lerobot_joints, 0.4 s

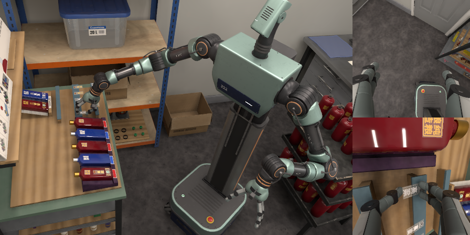R joints 6 50 60 47 -49 9, 485 -678 51, 40 -24 -89, 76 -45 47, 30, tips 0 -24 145, 12 23 146, -12 23 146. L joints -10 41 137 32 -92 119, 421 310 212, 43 0 -90, 0 -100 0, 126, tips 0 75 145, 12 -74 147, -12 -74 147. Torso joints 785. Base. Camera 1157 427 1331, -58 -41 -71, -67 73 13
{"right_j1.pos": 5.8, "right_j2.pos": 49.7, "right_j3.pos": 60.0, "right_j4.pos": 46.9, "right_j5.pos": -48.9, "right_j6.pos": 9.2, "right_grip.pos": 24, "right_thumb_x.pos": 0.0, "right_thumb_y.pos": -24.2, "right_thumb_z.pos": 145.5, "right_index_x.pos": 11.5, "right_index_y.pos": 22.8, "right_index_z.pos": 146.5, "right_middle_x.pos": -11.5, "right_middle_y.pos": 23.0, "right_middle_z.pos": 146.4, "left_j1.pos": -10.4, "left_j2.pos": 40.8, "left_j3.pos": 136.9, "left_j4.pos": 31.9, "left_j5.pos": -92.4, "left_j6.pos": 118.7, "left_grip.pos": 100, "left_thumb_x.pos": 0.0, "left_thumb_y.pos": 75.1, "left_thumb_z.pos": 145.4, "left_index_x.pos": 11.5, "left_index_y.pos": -74.1, "left_index_z.pos": 146.5, "left_middle_x.pos": -11.5, "left_middle_y.pos": -74.1, "left_middle_z.pos": 146.5, "t1.pos": 785.4, "forward.pos": 0.0, "left.pos": 0.0, "turn_left.pos": 0.0}

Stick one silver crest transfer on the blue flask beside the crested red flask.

{"right_j1.pos": 4.3, "right_j2.pos": 50.7, "right_j3.pos": 61.9, "right_j4.pos": 47.3, "right_j5.pos": -49.2, "right_j6.pos": 10.7, "right_grip.pos": 13, "right_thumb_x.pos": 0.0, "right_thumb_y.pos": -16.3, "right_thumb_z.pos": 145.5, "right_index_x.pos": 11.5, "right_index_y.pos": 15.5, "right_index_z.pos": 146.6, "right_middle_x.pos": -11.5, "right_middle_y.pos": 15.6, "right_middle_z.pos": 146.4, "left_j1.pos": -10.4, "left_j2.pos": 40.9, "left_j3.pos": 136.9, "left_j4.pos": 32.0, "left_j5.pos": -92.4, "left_j6.pos": 118.8, "left_grip.pos": 100, "left_thumb_x.pos": 0.0, "left_thumb_y.pos": 75.2, "left_thumb_z.pos": 145.4, "left_index_x.pos": 11.5, "left_index_y.pos": -74.1, "left_index_z.pos": 146.5, "left_middle_x.pos": -11.5, "left_middle_y.pos": -74.1, "left_middle_z.pos": 146.5, "t1.pos": 785.4, "forward.pos": 0.2, "left.pos": -0.1, "turn_left.pos": 0.0}
